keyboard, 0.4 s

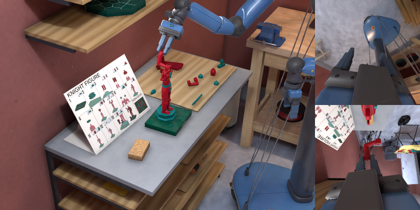R 26 914 1730, -39 66 -65, 91 16 -39, 19. L 591 1160 1644, 7 100 0, -8 1 100, 78. Base. Camera 2170, 0 57 82, 100 -1 0

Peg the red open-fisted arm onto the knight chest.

R> d1 f71 s1 k5 e3 l6 x19
